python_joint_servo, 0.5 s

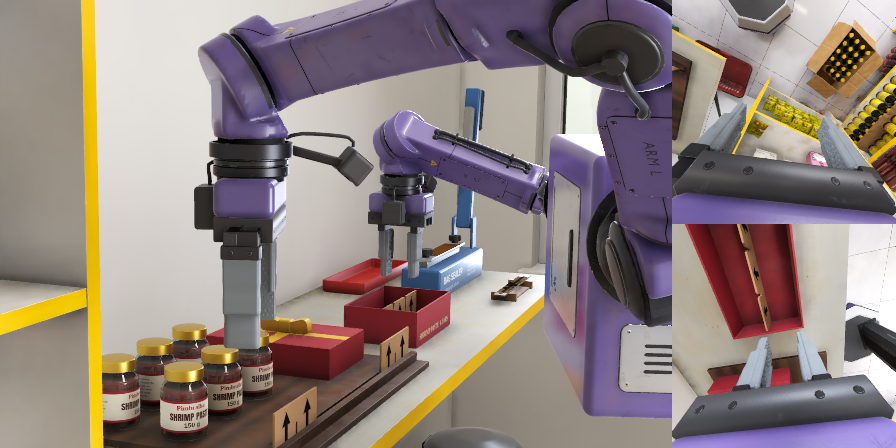R joints 127 115 72 105 -47 -141 -27, 306 -602 968, 0 -1 -100, -95 32 0, 35. L joints 164 46 29 115 -21 -94 67, 426 252 1076, 0 0 -100, 0 100 0, 94. Torso joints 721. Base. Camera 295 1179 1290, 6 -99 -14, -100 -7 1
right.servo_j([2.215, 2.010, 1.262, 1.837, -0.815, -2.454, -0.464])
right.gripper.move(0.035)
left.servo_j([2.857, 0.798, 0.514, 2.012, -0.360, -1.637, 1.171])
left.gripper.move(0.094)
torso.move(0.721)
base.move(0.000, 0.000, 0.000)

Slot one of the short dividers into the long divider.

right.servo_j([2.086, 2.020, 1.289, 2.284, -0.731, -2.353, -0.080])
left.servo_j([2.857, 0.798, 0.515, 2.012, -0.361, -1.636, 1.171])
